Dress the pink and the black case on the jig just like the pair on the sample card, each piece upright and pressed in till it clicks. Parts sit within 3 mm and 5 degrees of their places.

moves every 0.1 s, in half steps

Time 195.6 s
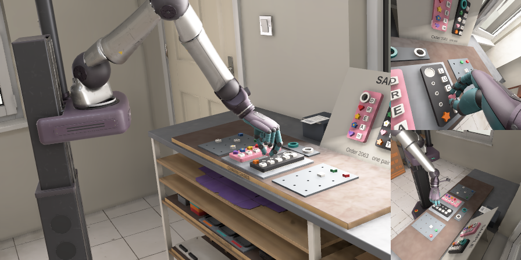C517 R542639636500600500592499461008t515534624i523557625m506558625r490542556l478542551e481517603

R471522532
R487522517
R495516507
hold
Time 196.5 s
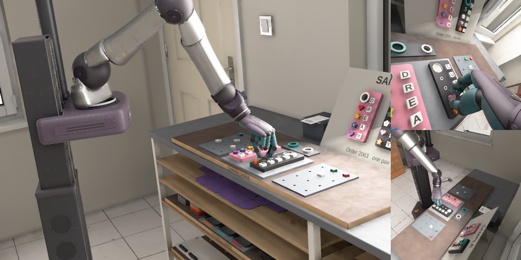C517 R540643639500600500592500460009t514533624i523556625m506558625r490543556l478542551e483520604

R500502502
R500506502
R498508500
R498506500
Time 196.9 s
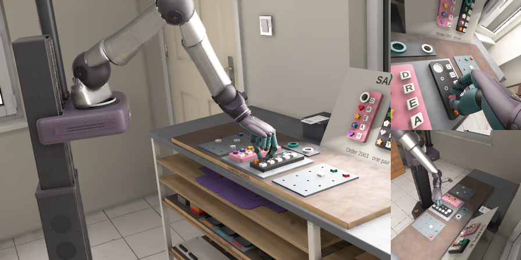C517 R540644639500600500592500460009t513533624i523556625m506558625r490543556l478542551e484521605

hold
Rt502509497i500497499
hold
hold
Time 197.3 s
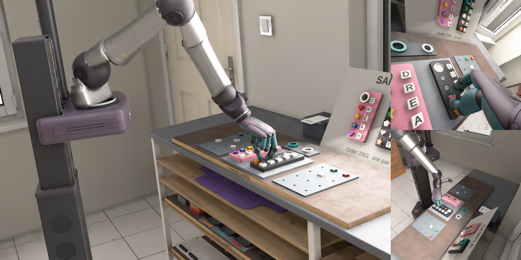C517 R540644639500600500592500460008t514533624i524556625m506558625r490543556l478542551e484521605

R498498498
R499498496
hold
R502498498
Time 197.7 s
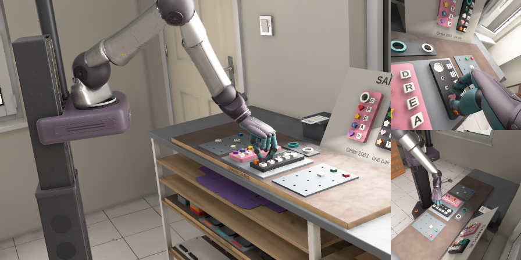C517 R540644639500600500592500460008t514533624i524556625m506557625r490543556l478542551e484521605

R500498502
hold
R496498503
hold
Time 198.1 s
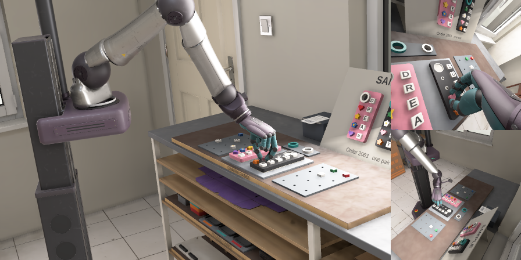C517 R540644639500600500592500460008t514533624i524556625m506557625r490543556l478542551e484521605

R496498499
R495500497
R497500496
R499500496t500508498i499496498
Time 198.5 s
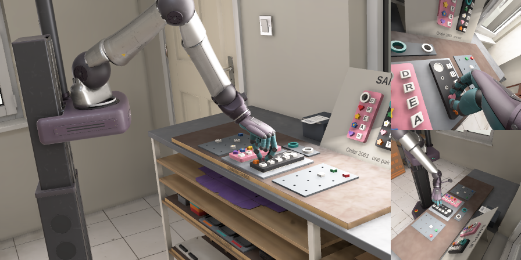C517 R540644639500600500592500460008t514533624i524556625m506557625r490543556l478542551e484521605

R500500498
R500500500
hold
R498500500
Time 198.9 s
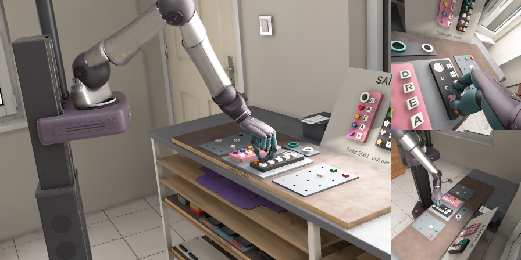C517 R540645639500600500592500460008t514533624i524556624m506557625r490543556l478542551e484521605

R498500500
hold
hold
Rt501505499i499498500m500498499
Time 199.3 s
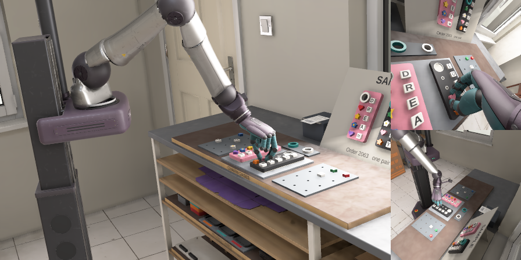C517 R540645639500600500592500460008t514533624i524556624m506557625r490543556l478542551e484521605

Rt501500500i500499500m500499500
Rt500498500i500502500m500502500
Rt500496500i500504500m500504500
Rt500496500i500504500m500505500
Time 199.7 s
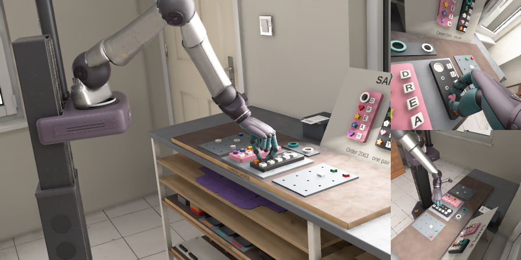C517 R540645639500600500592500460014t514530624i524559625m506559625r490543556l478542551e484521605

hold
Rt499500500
Rt500501500m500503501
hold
Rm500503501
Rm500504501
R500498498
R500490498
R500476498
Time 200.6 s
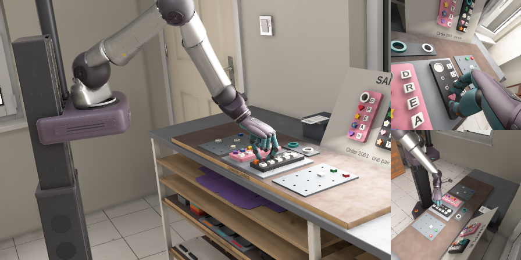C517 R540644639500600500592500460017t514529624i524560625m506562625r490543556l478542551e484521605

R493470505m500503501
R485470515i500502500m500502501r500500501l500500501
R481480518i500503500r500498503l501498503
R488488512t501500500r500499503l501497504
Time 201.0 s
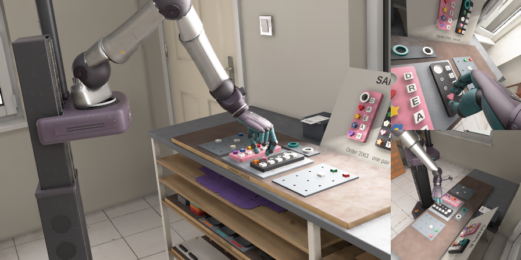C517 R538640641500600500592500460020t514529624i524562625m506565626r490542558l478541552e482517606

Ri500502500m500500499r500498506l500499504
Rr500500504l500500503
Ri500501501r500500503l500500503
Rm501500500r500500502
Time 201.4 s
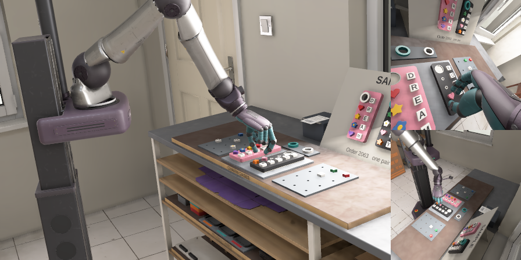C517 R538639642500600500592500460021t515529624i524564625m506565625r490541563l478540557e482516607

R496502503r500500502
R494508509l501500501e507514495
R492514512r500499501e509518496
R493516507r500499501l501500501e509518496
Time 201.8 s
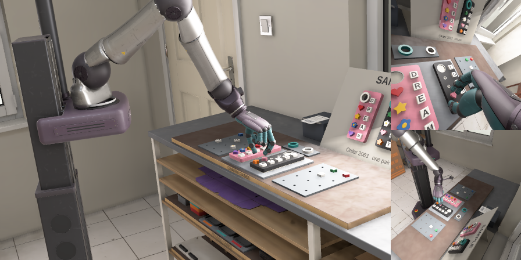C517 R537641643500600500592500460021t515529624i524564626m507565625r490541565l479540559e483518606

R496514501e508514500
R496514499
R498516500
R498518500
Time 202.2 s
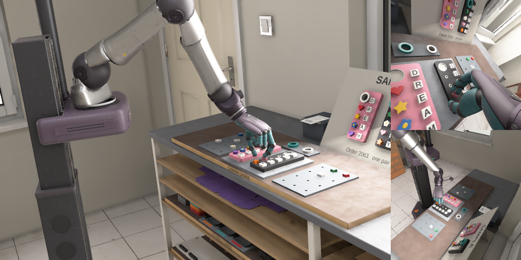C517 R537643643500600499592500460020t515529624i524564626m507564624r490540566l479540559e484520606

R496520501
R494518501m500502503
hold
Rm500504505
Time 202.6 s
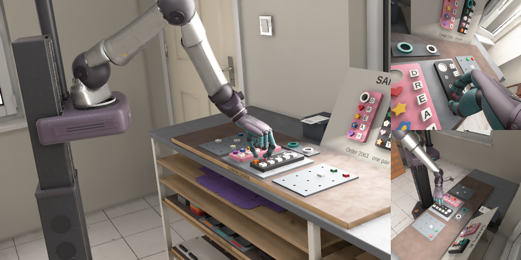C517 R538644643501600499592499460019t515529624i524564626m506562622r490540566l479540559e485521607

Rm500505505
Rm500506506
R490508502m500507506
R490496502m500508506
R488484510502502502500
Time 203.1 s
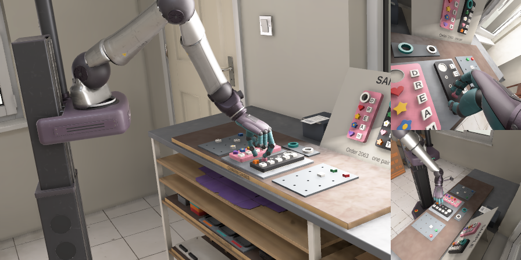C517 R537643643500600499592499460020t515529624i524564626m506564626r490540566l479540559e485520607

R483474528502508502500m500508504
R476470554502514500500
R463476582502518500500m500498498e518494552
R454486602500520500500m500495497e529508566
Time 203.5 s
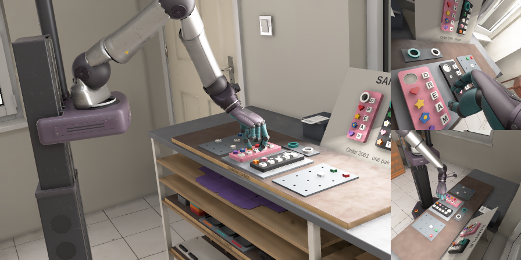C517 R533639653501600500588500453022t515529624i524564626m506568627r490540566l479540559e485517612

R452496613500518500500e535520575
R453498615500518500500e534524583
R451500615500518500500e533526587
R450504613500518502500e530532592
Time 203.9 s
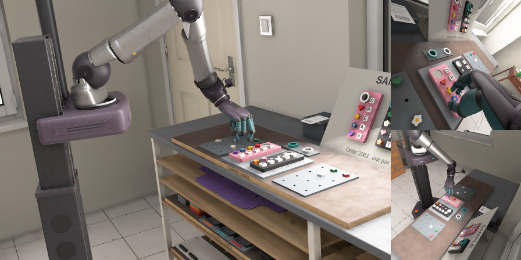C517 R526638671501600500583500444021t515529624i524564626m506565626r490540566l479540559e491521626

R452514611500518502500e528542594
R460528591500518500500e527550587
R471544563500520500500
R484544532500516500500
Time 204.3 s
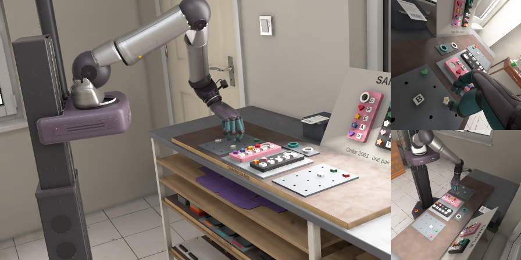C517 R518644689500600500575500434021t515529624i524564626m506565626r490540566l479540559e495529641

R492530512
hold
hold
hold
hold
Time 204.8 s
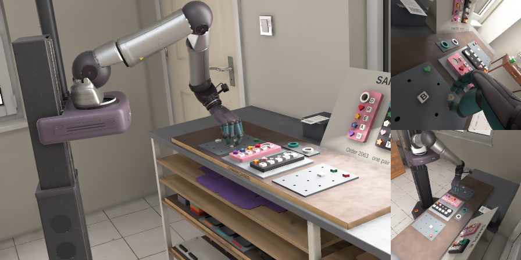C517 R518647689500600500573500432021t515529624i524564626m506565626r490540566l479540559e497533644

hold
R499498496
hold
R499498496
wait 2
R500508498
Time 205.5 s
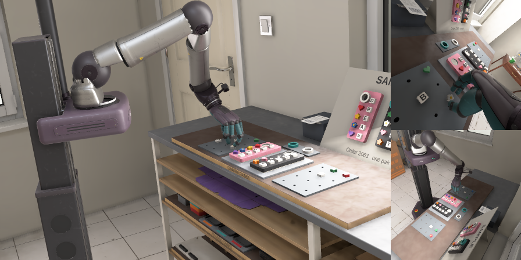C517 R518647689500600500573500432021t515529624i524564626m506565626r490540566l479540559e497532644

R498518500
R498520500
R498514500
hold
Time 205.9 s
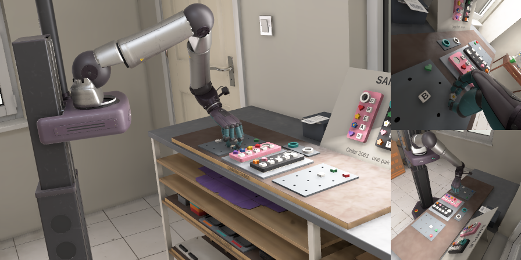C517 R518649689500600500573500432021t515529624i524564626m506565626r490540566l479540559e497535645

hold
Rt500505500i500494500m500494500
hold
Ri500493499m500494499
R498502498t500499500i500492499m500494499
